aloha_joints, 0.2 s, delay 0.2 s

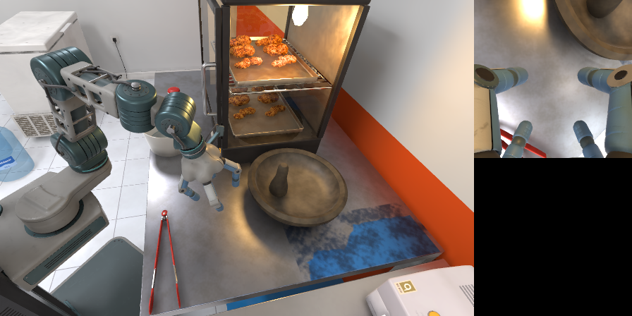R joints -7 94 15 87 -26 64 72, 332 -409 139, 21 -19 -96, -69 -72 -1, 94, tips 0 -57 157, 56 0 157, 0 56 158, -57 0 158. Torso joints 518. Camera -7 -674 670, 62 37 -69, 54 -84 4
[-0.125, 1.642, 0.261, 1.523, -0.459, 1.109, 1.252, 0.58, 0.000, -0.057, 0.157, 0.056, 0.000, 0.157, 0.000, 0.056, 0.158, -0.057, 0.000, 0.158, 0.518]

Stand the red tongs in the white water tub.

[-0.207, 1.856, 0.179, 1.689, -0.432, 1.069, 0.790, 0.59, 0.000, -0.057, 0.157, 0.057, 0.000, 0.157, 0.000, 0.057, 0.157, -0.057, 0.000, 0.158, 0.518]
